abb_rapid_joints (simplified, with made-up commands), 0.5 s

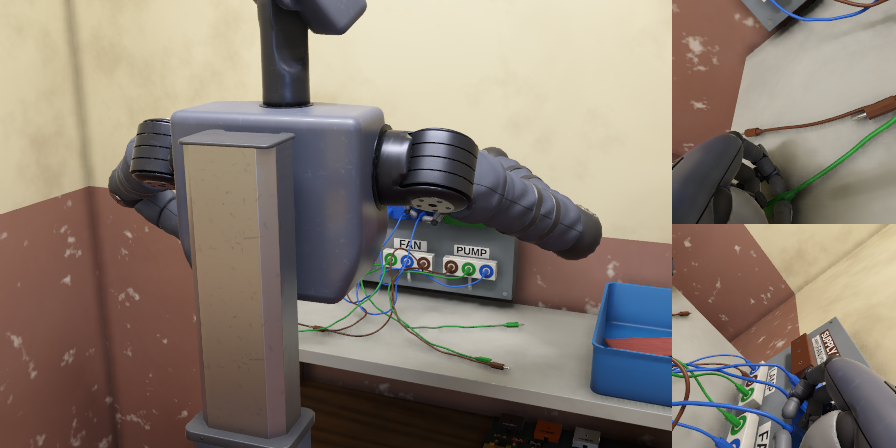R joints 56 36 -53 87 98 -55 -59, 599 -68 206, 27 32 -91, 5 94 34, 3, tips 17 34 106, 18 60 108, 6 44 73, -10 40 65, -21 39 59. L joints 64 46 -123 130 8 -91 121, 351 208 -1, 0 9 -100, -96 -29 -3, 0, tips 17 -38 104, 19 -57 107, 7 -44 66, -10 -40 59, -21 -40 53. Torso joints 760. Base. Camera -971 -456 673, 90 34 -28, 35 -94 -2
T_ROB_R: MoveAbsJ [56.0,36.0,-53.0,86.8,97.9,-54.7,-59.1], v10, fine, tool0;
T_ROB_R: g_MoveTo 3.0;
T_ROB_R: Set_thumb [17.5,34.1,106.3];
T_ROB_R: Set_index [18.2,60.4,107.9];
T_ROB_R: Set_middle [6.2,43.9,72.8];
T_ROB_R: Set_ring [-9.7,40.2,65.3];
T_ROB_R: Set_little [-21.2,38.9,59.1];
T_ROB_L: MoveAbsJ [64.3,46.3,-123.0,129.6,7.6,-90.7,121.5], v10, fine, tool0;
T_ROB_L: g_MoveTo 0.0;
T_ROB_L: Set_thumb [17.5,-37.7,104.2];
T_ROB_L: Set_index [18.9,-57.4,106.8];
T_ROB_L: Set_middle [6.6,-43.7,65.9];
T_ROB_L: Set_ring [-9.6,-40.3,59.0];
T_ROB_L: Set_little [-21.2,-39.7,53.3];
Set_torso [760.1];
Set_base [0.0,0.0,0.0];

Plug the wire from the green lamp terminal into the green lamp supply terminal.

T_ROB_R: MoveAbsJ [56.0,35.9,-52.9,86.5,97.9,-54.7,-59.3], v10, fine, tool0;
T_ROB_R: g_MoveTo 0.0;
T_ROB_R: Set_thumb [17.5,38.3,106.3];
T_ROB_R: Set_index [18.7,52.5,107.9];
T_ROB_R: Set_middle [6.1,43.9,74.1];
T_ROB_R: Set_ring [-9.8,40.2,65.4];
T_ROB_R: Set_little [-21.0,38.8,59.6];
T_ROB_L: MoveAbsJ [71.4,48.5,-119.1,133.1,15.9,-90.9,116.5], v150, fine, tool0;
T_ROB_L: Set_thumb [20.3,-55.4,92.5];
T_ROB_L: Set_index [22.9,-36.4,92.9];
T_ROB_L: Set_middle [6.6,-44.7,62.4];
T_ROB_L: Set_ring [-10.6,-42.1,56.3];
T_ROB_L: Set_little [-21.2,-40.7,51.8];
Set_base [-0.1,0.0,0.0];
